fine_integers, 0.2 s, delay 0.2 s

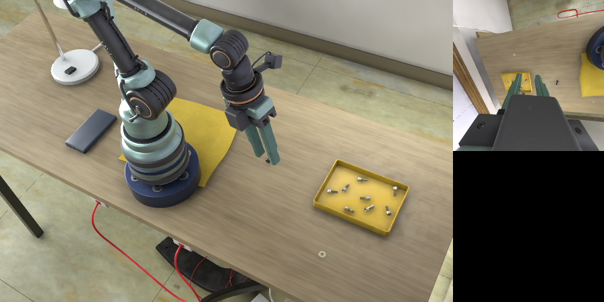R 206 -196 244, 16 -15 -98, -50 84 -21, 28. Camera 76 -762 980, 7 63 -78, 97 -24 -11
20638,-19641,24421,-8169,29041,-2845,2812

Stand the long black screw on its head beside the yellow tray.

22249,-15120,20347,-18806,24026,-3341,2812
